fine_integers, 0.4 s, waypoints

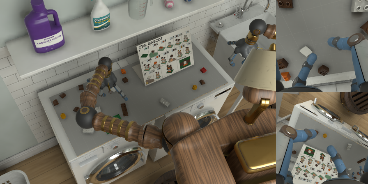R 531 -318 384, 0 0 -100, 0 100 0, 44, tips 0 -32 179, 146 0 158, 0 32 179, -146 0 158. L 717 435 65, 0 0 -100, -73 68 0, 44, tips 0 32 178, 145 0 158, 0 -32 179, -145 0 158. Base. Camera -360 587 1674, 53 -18 -83, -25 -97 5
53096,-31846,38410,-4,-31397,-2,4364,0,-3162,17900,14582,2,15760,0,3162,17871,-14583,2,15759,71703,43508,6512,12530,-28791,-31,4405,0,3183,17845,14544,1,15816,42,-3182,17875,-14542,3,15798,0,0,0

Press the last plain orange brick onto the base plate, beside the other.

53116,-31851,38389,-2,-31394,-6,4346,0,-3157,17902,14646,2,15704,0,3120,17827,-14646,2,15704,71991,46051,8121,18427,-25427,13,4432,0,3249,17829,14520,1,15847,41,-3146,17828,-14477,3,15874,-6,17,-2
